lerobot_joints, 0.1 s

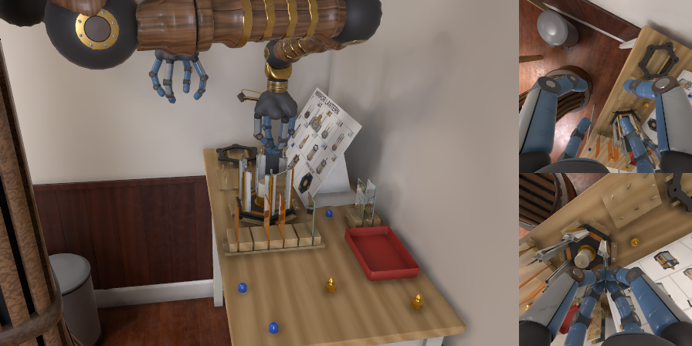R joints 15 92 -110 91 92 -69 87, 665 48 179, 0 1 -100, 98 -21 0, 3, tips 0 -12 178, 12 0 178, 1 11 178, -11 -1 178. L joints 75 82 -88 130 85 -96 -85, 512 346 301, 0 0 -100, 76 65 0, 95, tips 0 58 179, 58 1 178, 0 -57 178, -57 0 179. Torso joints 408. Camera -123 -893 694, 55 71 -44, 80 -60 3
{"right_j1.pos": 15.3, "right_j2.pos": 92.1, "right_j3.pos": -110.3, "right_j4.pos": 91.2, "right_j5.pos": 91.8, "right_j6.pos": -69.1, "right_j7.pos": 87.4, "right_grip.pos": 2, "right_thumb_x.pos": 0.0, "right_thumb_y.pos": -11.9, "right_thumb_z.pos": 177.6, "right_index_x.pos": 11.9, "right_index_y.pos": -0.1, "right_index_z.pos": 177.5, "right_middle_x.pos": 0.8, "right_middle_y.pos": 11.2, "right_middle_z.pos": 177.7, "right_ring_x.pos": -11.0, "right_ring_y.pos": -0.8, "right_ring_z.pos": 177.9, "left_j1.pos": 74.8, "left_j2.pos": 81.9, "left_j3.pos": -88.4, "left_j4.pos": 130.3, "left_j5.pos": 84.6, "left_j6.pos": -96.1, "left_j7.pos": -84.6, "left_grip.pos": 49, "left_thumb_x.pos": 0.0, "left_thumb_y.pos": 57.7, "left_thumb_z.pos": 179.0, "left_index_x.pos": 57.8, "left_index_y.pos": 0.5, "left_index_z.pos": 178.5, "left_middle_x.pos": 0.4, "left_middle_y.pos": -57.1, "left_middle_z.pos": 178.5, "left_ring_x.pos": -57.2, "left_ring_y.pos": -0.4, "left_ring_z.pos": 178.7, "t1.pos": 408.1}

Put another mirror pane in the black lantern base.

{"right_j1.pos": 15.0, "right_j2.pos": 90.8, "right_j3.pos": -111.5, "right_j4.pos": 90.7, "right_j5.pos": 90.5, "right_j6.pos": -67.7, "right_j7.pos": 87.7, "right_grip.pos": 0, "right_thumb_x.pos": 0.0, "right_thumb_y.pos": 0.6, "right_thumb_z.pos": 170.1, "right_index_x.pos": -4.1, "right_index_y.pos": -8.0, "right_index_z.pos": 167.5, "right_middle_x.pos": -5.2, "right_middle_y.pos": -5.8, "right_middle_z.pos": 167.7, "right_ring_x.pos": 7.0, "right_ring_y.pos": 5.0, "right_ring_z.pos": 166.7, "left_j1.pos": 74.8, "left_j2.pos": 82.0, "left_j3.pos": -88.3, "left_j4.pos": 130.4, "left_j5.pos": 84.7, "left_j6.pos": -96.2, "left_j7.pos": -84.5, "left_grip.pos": 49, "left_thumb_x.pos": 0.0, "left_thumb_y.pos": 57.7, "left_thumb_z.pos": 179.0, "left_index_x.pos": 57.5, "left_index_y.pos": 0.4, "left_index_z.pos": 178.4, "left_middle_x.pos": 0.5, "left_middle_y.pos": -56.9, "left_middle_z.pos": 178.5, "left_ring_x.pos": -57.1, "left_ring_y.pos": -0.4, "left_ring_z.pos": 178.8, "t1.pos": 407.2}
